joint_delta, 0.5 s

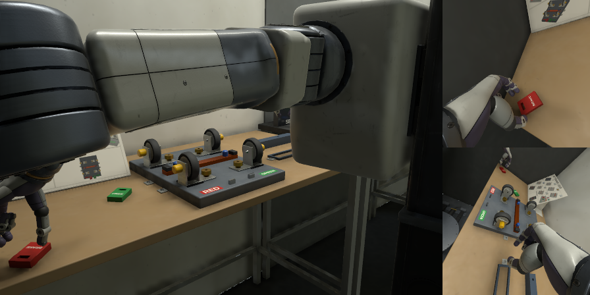R joints 124 90 -118 126 112 -62 -31, 397 -293 990, 1 0 -100, 45 89 1, 15, tips 15 26 124, 15 68 125, 6 44 75, -10 40 66, -21 39 59. L joints 96 97 -112 124 43 -64 77, 426 485 869, 0 -1 -100, -81 -59 0, 54, tips 15 -12 124, 23 -82 126, 6 -81 125, -10 -40 66, -22 -39 60. Torso joints 651. Base. Camera -196 636 1164, 66 -70 -25, -73 -68 -2

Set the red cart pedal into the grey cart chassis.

R500500500500500500500499t500500500i500500500m500500500r500500500l500500500 L497493499496496489516501t500500500i500500500m500500500r500500500l500500499 B500500500
